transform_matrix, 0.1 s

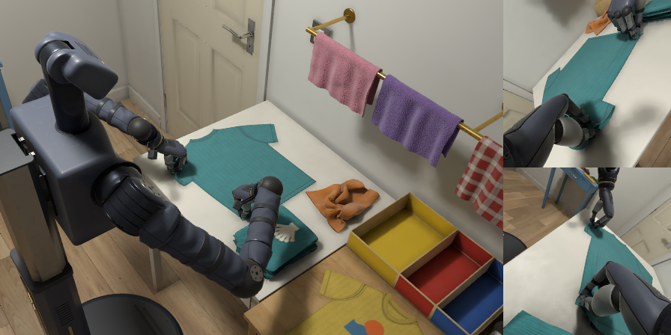R 478 -107 816, 1 0 -100, 3 100 0, 0, tips 15 39 124, 17 54 126, 7 44 64, -10 41 57, -22 41 52. L 413 176 816, 0 0 -100, -94 34 0, 0, tips 15 -40 125, 22 -51 126, 5 -51 125, -12 -47 122, -28 -49 110. Base. Camera -256 -965 2095, 48 54 -69, 78 -62 6
right matrix: -1.000 0.029 0.011 0.478 0.029 1.000 0.001 -0.107 -0.011 0.001 -1.000 0.816; gripper: 0.000; thumb: 0.015 0.039 0.124; index: 0.017 0.054 0.126; middle: 0.007 0.044 0.064; ring: -0.010 0.041 0.057; little: -0.022 0.041 0.052
left matrix: -0.340 -0.941 -0.001 0.413 -0.941 0.340 -0.003 0.176 0.003 0.000 -1.000 0.816; gripper: 0.000; thumb: 0.015 -0.040 0.125; index: 0.022 -0.051 0.126; middle: 0.005 -0.051 0.125; ring: -0.012 -0.047 0.122; little: -0.028 -0.049 0.110
base: 0.000 0.000 0.000

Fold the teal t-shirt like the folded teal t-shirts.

right matrix: -1.000 0.029 0.008 0.479 0.029 1.000 -0.004 -0.108 -0.008 -0.004 -1.000 0.813; thumb: 0.021 0.076 0.103; index: 0.025 0.015 0.102; middle: 0.007 0.045 0.063; ring: -0.010 0.043 0.056; little: -0.021 0.042 0.051
left matrix: -0.338 -0.941 -0.004 0.414 -0.941 0.338 0.000 0.177 0.001 0.004 -1.000 0.813; thumb: 0.021 -0.081 0.101; index: 0.018 -0.027 0.114; middle: 0.005 -0.041 0.119
